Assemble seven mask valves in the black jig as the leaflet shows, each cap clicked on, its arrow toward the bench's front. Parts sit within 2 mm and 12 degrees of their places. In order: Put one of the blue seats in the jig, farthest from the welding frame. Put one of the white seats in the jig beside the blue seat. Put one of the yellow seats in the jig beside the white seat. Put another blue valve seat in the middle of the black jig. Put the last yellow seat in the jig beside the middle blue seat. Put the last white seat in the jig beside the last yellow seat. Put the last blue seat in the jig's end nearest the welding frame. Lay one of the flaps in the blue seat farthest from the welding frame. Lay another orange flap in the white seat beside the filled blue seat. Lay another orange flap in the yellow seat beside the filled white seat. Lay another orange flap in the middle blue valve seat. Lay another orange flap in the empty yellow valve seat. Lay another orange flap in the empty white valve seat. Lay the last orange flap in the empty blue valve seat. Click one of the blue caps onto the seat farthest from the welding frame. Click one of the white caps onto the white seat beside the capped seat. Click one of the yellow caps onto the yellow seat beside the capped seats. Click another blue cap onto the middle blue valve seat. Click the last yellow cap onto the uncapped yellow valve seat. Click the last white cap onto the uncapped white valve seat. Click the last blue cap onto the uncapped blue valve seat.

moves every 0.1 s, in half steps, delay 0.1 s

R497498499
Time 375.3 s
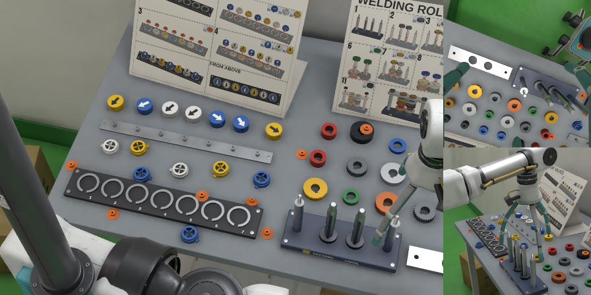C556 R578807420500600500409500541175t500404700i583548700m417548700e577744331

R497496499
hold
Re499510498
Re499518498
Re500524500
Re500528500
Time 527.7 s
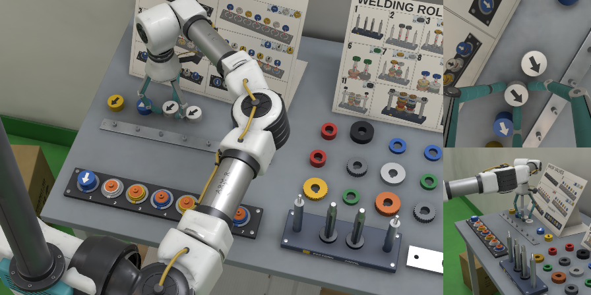C556 R452858524500600500466500406044t500471699i525514699m476514699e505775453

hold
Rt500505500i496497500
Rt500505500i496497500m504498500
Rt500503499i496498499m504497499
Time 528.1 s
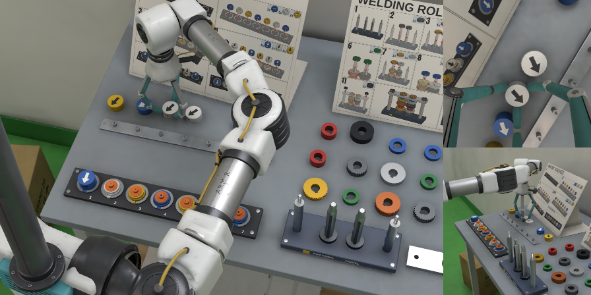C556 R452858524500600500466500406037t500475699i522513700m478513700e505775453

Rt500508497i488493496m512492496
Rt500514495i480489492m520488492
Rt500516495i479488492m521488492
hold
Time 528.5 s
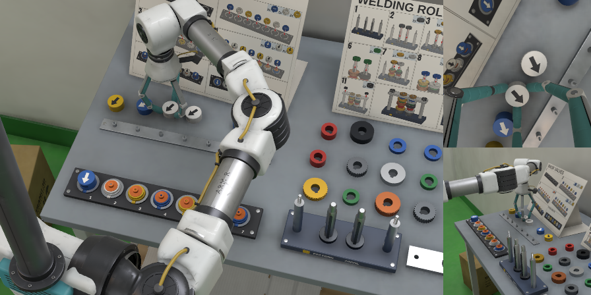C556 R452858524500600500466500406034t500477699i520512699m480512699e505775453

hold
R497486499
R497472497e501484497
R490450487500498500500e503470497
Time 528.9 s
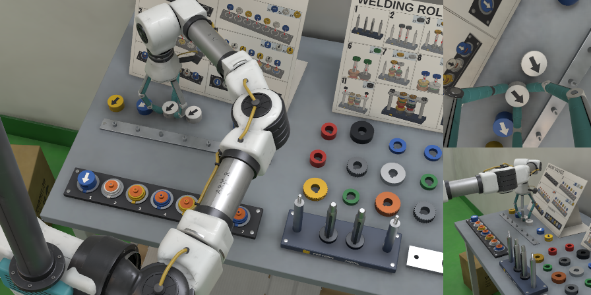C556 R452858524500600500466500406033t500477698i520512699m480512699e505775453

R481434469500494500500
R460432432500486500500
R438442393500476500500
R422464363500470500500
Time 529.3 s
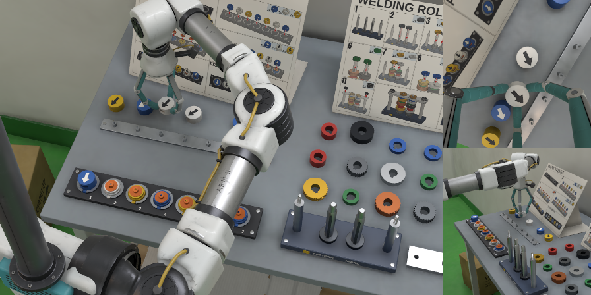C556 R450849520500600500469500405033t500477698i520512699m480512699e507769451

R415482347500466500500
R411492342498466501500
R409498338497466499500
R411498342497466499500e489488504
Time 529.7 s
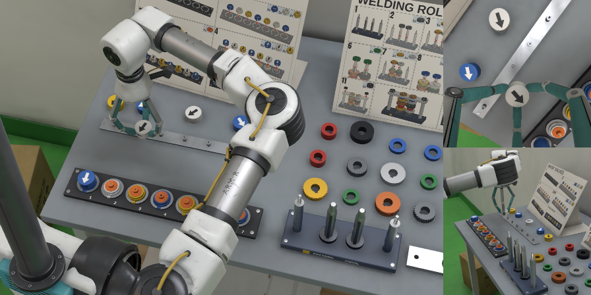C556 R437844497500600501486501401033t500477698i520512699m480512699e511765448

R417500350497468499500e478484509
R434508384498476501500
R456518423496484501500
R476518460
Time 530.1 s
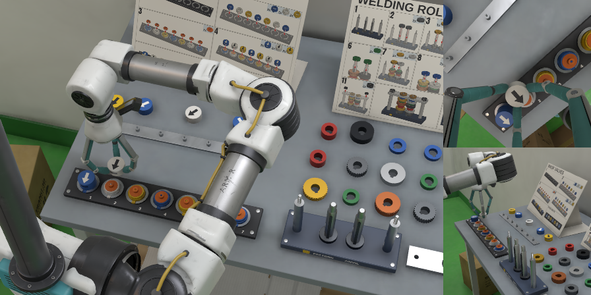C556 R425844475501600501503501400033t500477698i520512699m480512699e508762449

hold
hold
hold
hold
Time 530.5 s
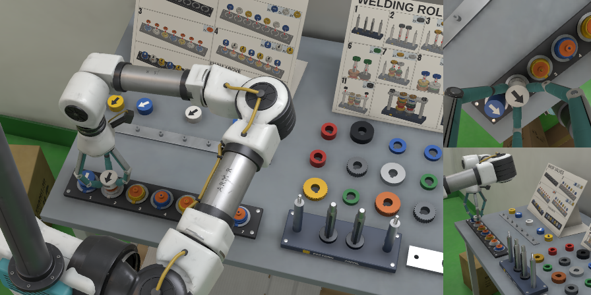C556 R421847468500600500508500400033t500477698i520512699m480512699e507763450

hold
R492506501498498490500
R486514503494498481500
R482520503493498473500
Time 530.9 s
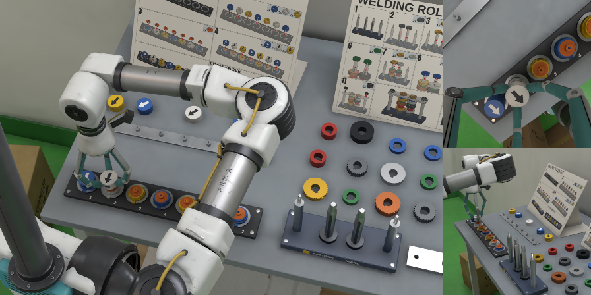C556 R421847468500600499508499400033t500477698i520512699m480512699e506763450

R482520503493500473500
R489514500496500480500
R496510500
R502506499
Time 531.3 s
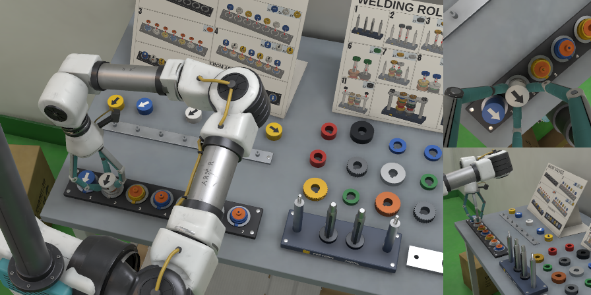C556 R420850468513599496508495400033t500477698i520512699m480512699e494762455

R506502498
R507502497501500502500
R507500495503500507500t500514496i479489492
R505502496503500514500
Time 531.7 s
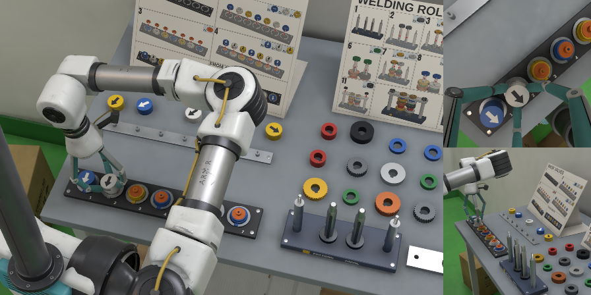C556 R421851468516599496508494400033t500477698i520512699m480512699e494762455

R505502496506500519500
R504504499506500521500
R504504499506500521500
R501504497504500516500
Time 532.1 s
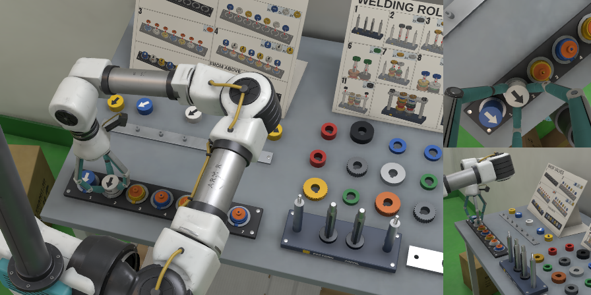C556 R421852468509600498508497400033t500477698i520512699m480512699e502764453

hold
hold
hold
Rm521489493
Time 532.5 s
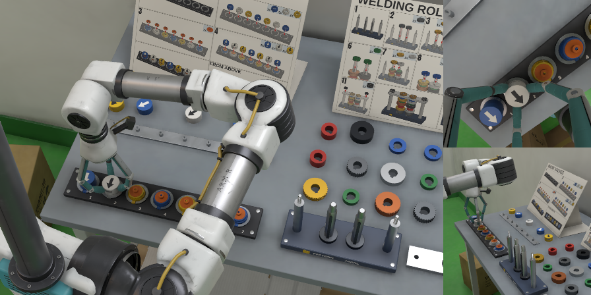C556 R421853468500600500509500400033t500477698i520512699m480512699e507766451

hold
Rt500525492i466481485m535481485
R497500499t500540483i450471471m551472470
R497506499t500542481i447470468m554470467
R497512499
R497518499i446469467
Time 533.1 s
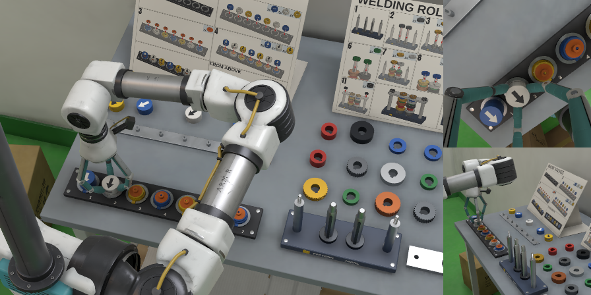C556 R421853468500600500508500400032t500479697i520512698m481512698e507766451

R497522499t500540483m553468468
R499526498i446470468
R499528498t500541482i447469469m552468469
R499528498
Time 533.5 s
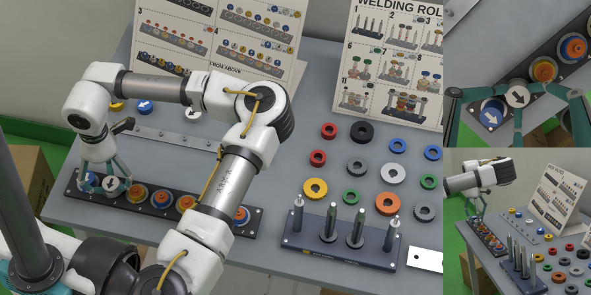C556 R421853468500600500508500400031t500479697i520512698m482513698e507767451

hold
hold
R499518498
R499510496
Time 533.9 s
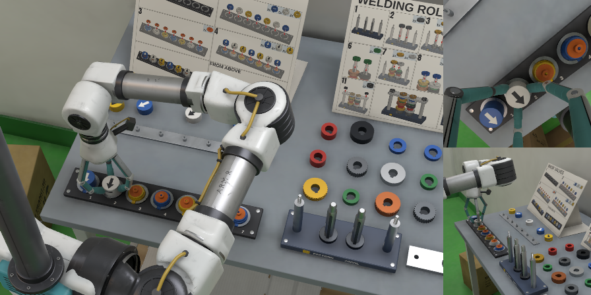C556 R421854468500600500508500400031t500479697i520512698m481513698e507767451

R499504496
R499500496t500532487i458476479m541475479
Rt500511497i485491496m515491496
Rt500499500i500500501m500500501
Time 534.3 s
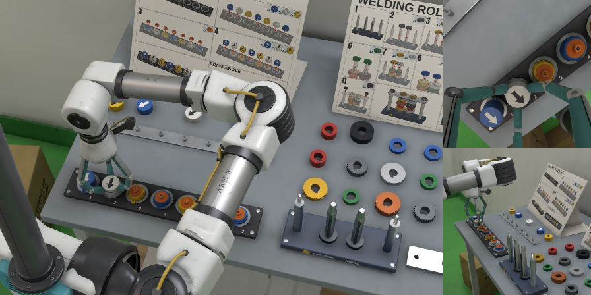C556 R421853468500600500508500400032t500479697i520512698m481512698e507767451

R497502499i501501500m499501500
R497502499t500499500i501501500m499501500
Rt500499499i501501499m499501499
Rt500495500i504502500m496502500
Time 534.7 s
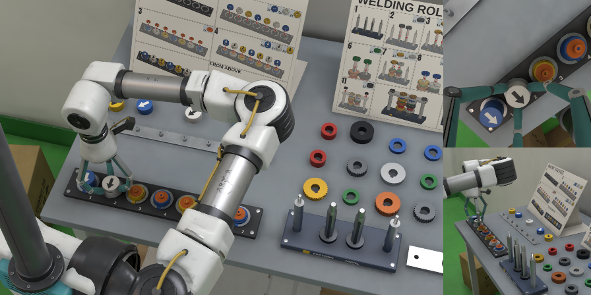C556 R421853468500600500508500400037t500476698i522513699m479514699e507767451

Rt500493501i505503500m494502500
Rt500495502
Rm497501501
R497494499t500499501i501500501m499500501
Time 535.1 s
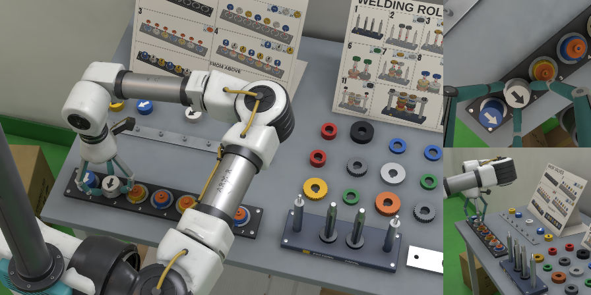C556 R421854468500600500509500400049t500469699i527516699m473516699e507767451

R497478499
R498458501
R498454512
R497462529i498499500m501499500
